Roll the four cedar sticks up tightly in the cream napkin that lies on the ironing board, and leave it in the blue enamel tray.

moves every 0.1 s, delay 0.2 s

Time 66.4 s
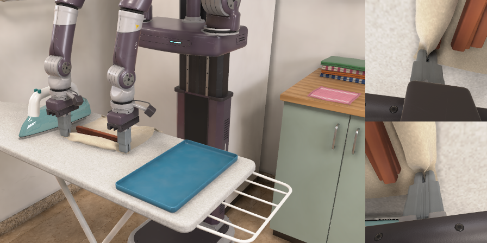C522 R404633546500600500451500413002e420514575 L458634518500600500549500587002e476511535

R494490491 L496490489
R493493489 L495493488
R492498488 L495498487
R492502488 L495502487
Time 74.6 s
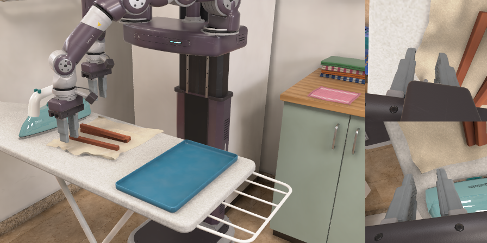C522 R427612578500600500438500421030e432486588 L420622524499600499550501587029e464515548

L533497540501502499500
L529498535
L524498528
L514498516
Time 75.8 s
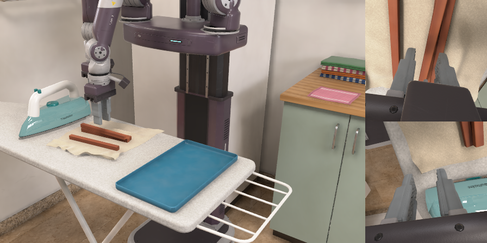C522 R427612578500600500438500421030e432486589 L437621544500600500552500585029e465500556

L501507503
L500514506500501500500
L500516506
L500514504
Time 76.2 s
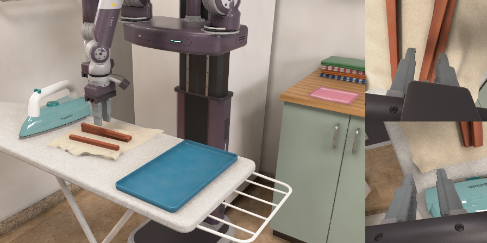C522 R427612578500600500438500421030e432486589 L437625545500600500553500585029e464503556

L501513502
L501512501
L501507500
hold
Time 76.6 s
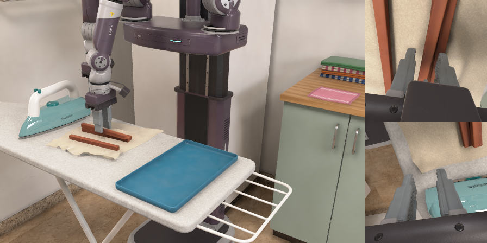C522 R427612578500600500438500421030e432486589 L437630546500600500553500585029e463508557

hold
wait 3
L500499500
hold
hold
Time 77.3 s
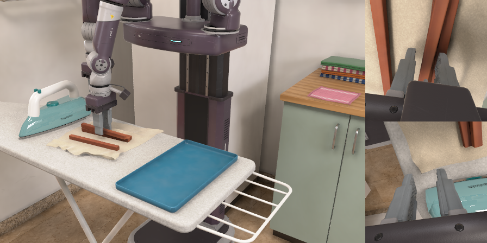C522 R427612578500600500438500421030e432486589 L437631545500600500553500585029e463509556

hold
L501499501500501500481
hold
hold
hold
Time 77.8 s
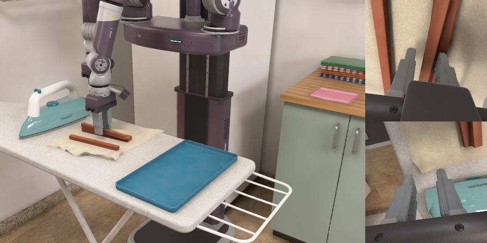C522 R427612578500600500438500421030e432486589 L437630545500600500554500584013e462509557

L500498496500498500500
L498493490500496500500
L496494485499495500500
L496500483499495500500
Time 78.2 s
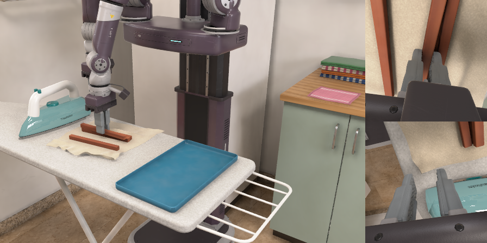C522 R427612578500600500438500421030e432486589 L436629544500600500551500586013e463508555

L498508487500496500500
L500513494
L500512499500499501500
L500506501
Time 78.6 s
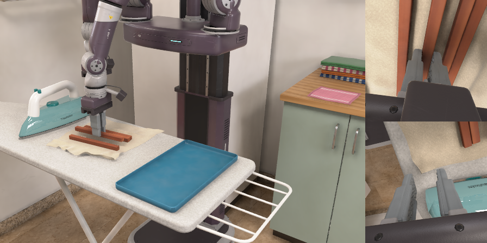C522 R427612578500600500438500421030e432486589 L435632538501600500547500588013e463512552

L501501501
hold
hold
hold
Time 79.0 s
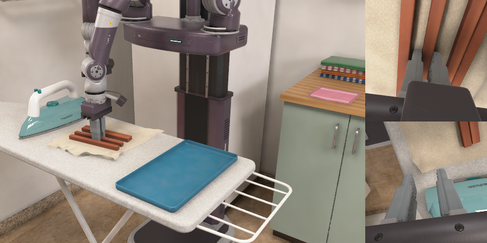C522 R427612578500600500438500421030e432486589 L434634538500600500546500589013e463514552

L501499500500500500506
hold
hold
hold
L501498501
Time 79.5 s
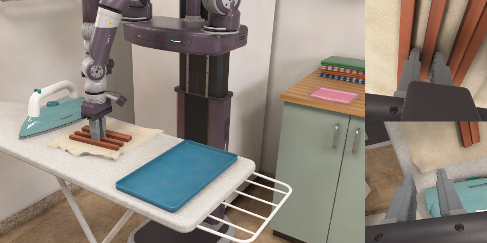C522 R427612578500600500438500421030e432486589 L434634538500600500546500589019e463514552

L501493501
L501487501
L501484500
L501485500
L501490501
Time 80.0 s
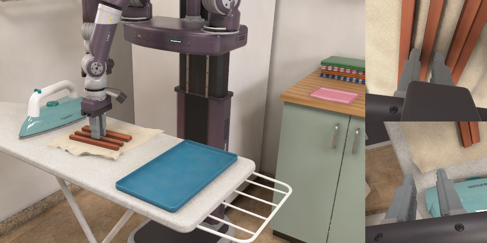C522 R427612578500600500438500421030e432486589 L434630538500600500546500589019e464510553

L501496501
hold
hold
L498500495500500500534
L496502491
